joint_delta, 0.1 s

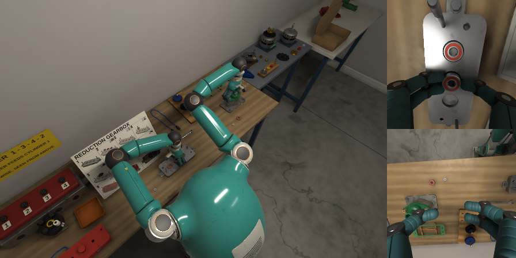R joints 140 21 86 101 63 102 -9, 360 -499 257, 0 0 -100, 0 100 0, 42, tips 0 -30 130, 12 29 131, -12 29 131. L joints 128 29 -91 107 -80 72 103, 366 -76 24, -1 0 -100, 100 2 -1, 25, tips 0 23 129, 12 -20 130, -12 -18 130. Torso joints 388. Base. Camera -140 294 1195, 42 -41 -81, -68 -73 2

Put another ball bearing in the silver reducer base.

Rt500500500i500500500m500500500 L496497496499494497501485t500497499i500502499m500502499
